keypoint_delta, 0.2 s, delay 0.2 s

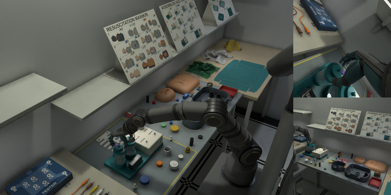R -134 863 901, -1 100 2, -94 -1 35, 47, tips 12 9 104, 20 69 105, 6 69 105. Base. Camera 1018, 0 55 84, 100 0 0

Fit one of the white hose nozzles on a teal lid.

R539466533487501504515501494t501507501i500493500m500493500 B500500500
